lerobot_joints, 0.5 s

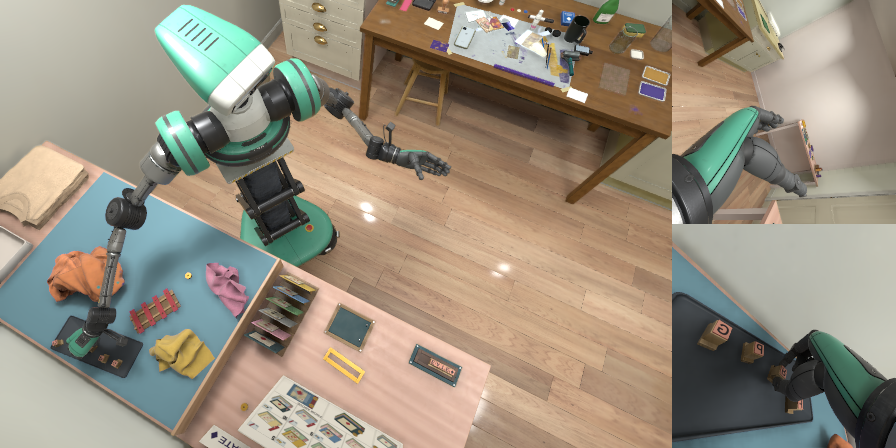R joints 3 59 7 52 12 -52 49, 298 -827 28, -24 -27 -93, 37 -91 16, 7, tips 15 31 124, 16 62 126, 6 43 74, -10 40 66, -21 39 60. L joints -16 36 17 130 153 51 -11, 483 451 329, 98 -2 18, -6 -96 27, 96, tips 15 12 123, 21 -106 124, 4 -106 125, -13 -107 122, -28 -104 102. Torso joints 312. Base. Camera 872 -165 1390, -35 21 -91, 53 85 -1
{"right_j1.pos": 3.3, "right_j2.pos": 59.3, "right_j3.pos": 7.4, "right_j4.pos": 51.7, "right_j5.pos": 12.4, "right_j6.pos": -51.9, "right_j7.pos": 48.9, "right_grip.pos": 7, "right_thumb_x.pos": 15.3, "right_thumb_y.pos": 31.3, "right_thumb_z.pos": 124.3, "right_index_x.pos": 15.6, "right_index_y.pos": 62.4, "right_index_z.pos": 125.6, "right_middle_x.pos": 5.9, "right_middle_y.pos": 43.4, "right_middle_z.pos": 74.0, "right_ring_x.pos": -9.7, "right_ring_y.pos": 40.2, "right_ring_z.pos": 65.8, "right_little_x.pos": -21.0, "right_little_y.pos": 38.7, "right_little_z.pos": 59.8, "left_j1.pos": -15.7, "left_j2.pos": 35.7, "left_j3.pos": 16.6, "left_j4.pos": 130.3, "left_j5.pos": 152.7, "left_j6.pos": 51.3, "left_j7.pos": -11.0, "left_grip.pos": 100, "left_thumb_x.pos": 15.0, "left_thumb_y.pos": 12.0, "left_thumb_z.pos": 123.1, "left_index_x.pos": 21.1, "left_index_y.pos": -105.7, "left_index_z.pos": 124.2, "left_middle_x.pos": 4.0, "left_middle_y.pos": -106.2, "left_middle_z.pos": 125.3, "left_ring_x.pos": -12.6, "left_ring_y.pos": -106.9, "left_ring_z.pos": 121.5, "left_little_x.pos": -28.1, "left_little_y.pos": -104.4, "left_little_z.pos": 102.2, "t1.pos": 312.2, "forward.pos": 0.0, "left.pos": 0.0, "turn_left.pos": 0.0}

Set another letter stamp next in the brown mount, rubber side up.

{"right_j1.pos": 0.5, "right_j2.pos": 60.7, "right_j3.pos": 9.6, "right_j4.pos": 54.9, "right_j5.pos": 14.0, "right_j6.pos": -54.0, "right_j7.pos": 48.5, "right_grip.pos": 0, "right_thumb_x.pos": 17.1, "right_thumb_y.pos": 47.7, "right_thumb_z.pos": 118.9, "right_index_x.pos": 18.5, "right_index_y.pos": 45.5, "right_index_z.pos": 119.6, "right_middle_x.pos": 5.8, "right_middle_y.pos": 43.5, "right_middle_z.pos": 71.6, "right_ring_x.pos": -9.7, "right_ring_y.pos": 40.2, "right_ring_z.pos": 63.3, "right_little_x.pos": -21.0, "right_little_y.pos": 39.3, "right_little_z.pos": 57.3, "left_j1.pos": -15.8, "left_j2.pos": 35.7, "left_j3.pos": 16.7, "left_j4.pos": 130.3, "left_j5.pos": 152.7, "left_j6.pos": 51.3, "left_j7.pos": -11.0, "left_grip.pos": 100, "left_thumb_x.pos": 15.0, "left_thumb_y.pos": 11.9, "left_thumb_z.pos": 123.1, "left_index_x.pos": 21.1, "left_index_y.pos": -105.6, "left_index_z.pos": 124.2, "left_middle_x.pos": 4.0, "left_middle_y.pos": -106.2, "left_middle_z.pos": 125.3, "left_ring_x.pos": -12.6, "left_ring_y.pos": -106.9, "left_ring_z.pos": 121.5, "left_little_x.pos": -28.1, "left_little_y.pos": -104.4, "left_little_z.pos": 102.2, "t1.pos": 312.2, "forward.pos": 0.0, "left.pos": 0.0, "turn_left.pos": 0.0}
